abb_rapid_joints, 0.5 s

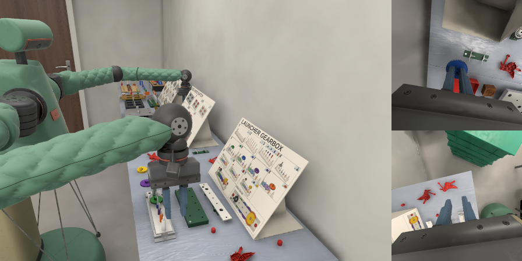R joints 80 96 -68 109 -95 102 -81, 545 -746 222, 0 -17 -98, -100 -3 0, 25. L joints 89 57 -88 80 89 -90 -66, 882 514 112, 1 0 -100, -100 -3 -1, 12. Torso joints 572. Base. Camera 449 -1209 613, 27 89 -37, 96 -28 3
T_ROB_R: MoveAbsJ [79.5,96.2,-68.2,108.7,-95.4,102.0,-80.5], vmax, fine, tool0;
T_ROB_R: g_MoveTo 25.0;
T_ROB_L: MoveAbsJ [89.4,56.9,-88.5,79.6,89.3,-90.1,-65.7], vmax, fine, tool0;
T_ROB_L: g_MoveTo 12.0;
Set_torso [572.0];
Set_base [0.0,0.0,0.0];

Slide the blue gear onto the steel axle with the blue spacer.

T_ROB_R: MoveAbsJ [79.3,96.1,-68.5,108.7,-95.6,101.5,-80.5], vmax, fine, tool0;
T_ROB_L: MoveAbsJ [91.3,65.4,-86.6,98.6,91.3,-93.9,-55.2], vmax, fine, tool0;
T_ROB_L: g_MoveTo 0.1;
Set_torso [576.1];
Set_base [0.0,-0.1,0.0];
